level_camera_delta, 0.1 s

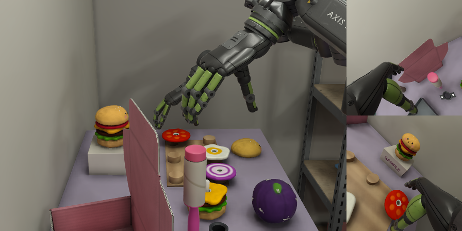R 15 537 1284, -1 100 0, -98 -1 -20, 96, tips 15 -16 121, 21 106 124, 4 110 123, -13 111 120, -28 106 101. L 83 260 692, 0 100 0, 97 0 26, 96, tips 15 12 123, 21 -106 124, 4 -106 125, -13 -107 122, -28 -104 102. Base. Camera 611, 0 37 93, 100 -1 0

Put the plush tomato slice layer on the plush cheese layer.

R499505502500500500500t500501500i500504498m500500500r500500500l499502498 L500500500500500500500 B500500500
